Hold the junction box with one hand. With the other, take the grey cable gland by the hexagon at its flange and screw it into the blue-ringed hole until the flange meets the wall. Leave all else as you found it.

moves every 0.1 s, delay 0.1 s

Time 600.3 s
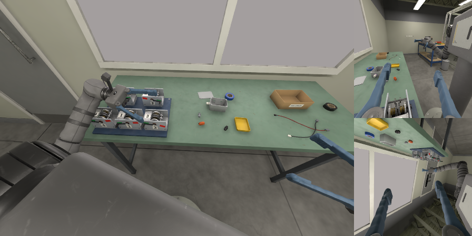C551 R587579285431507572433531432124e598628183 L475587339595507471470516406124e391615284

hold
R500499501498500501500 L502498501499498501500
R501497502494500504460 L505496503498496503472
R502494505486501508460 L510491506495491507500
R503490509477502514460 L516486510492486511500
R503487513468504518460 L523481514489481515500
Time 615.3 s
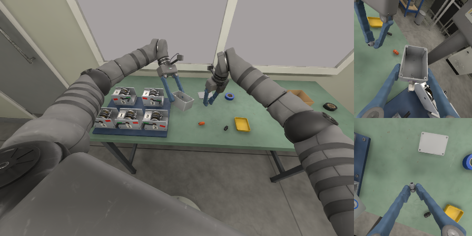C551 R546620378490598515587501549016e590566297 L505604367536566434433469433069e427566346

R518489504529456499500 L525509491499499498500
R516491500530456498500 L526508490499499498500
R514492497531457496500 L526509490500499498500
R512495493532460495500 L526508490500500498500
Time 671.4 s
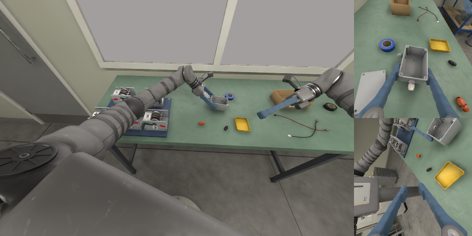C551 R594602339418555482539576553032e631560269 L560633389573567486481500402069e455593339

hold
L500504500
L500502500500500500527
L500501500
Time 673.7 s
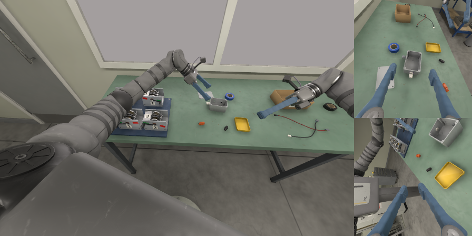C551 R594602339418555482539576552032e631560269 L547612392573567486481500402096e443586342

L496492501
hold
hold
hold
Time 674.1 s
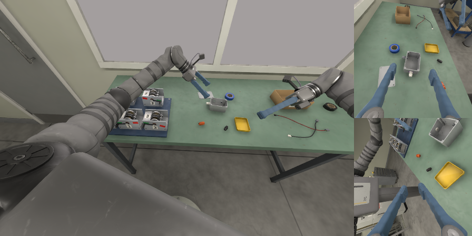C551 R594602339418555482539576552032e631560269 L546609392573567486481500402096e442584343

hold
hold
hold
hold
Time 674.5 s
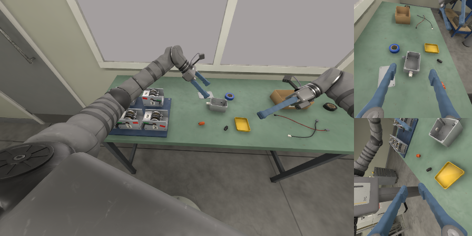C551 R594602339418555482539576552032e631560269 L546609392573567486481500402096e442584343

hold
hold
hold
hold
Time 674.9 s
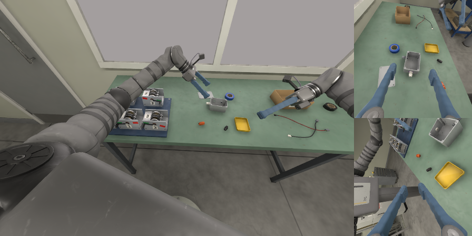C551 R594602339418555482539576552032e631560269 L546609392573567486481500402096e442584343

done
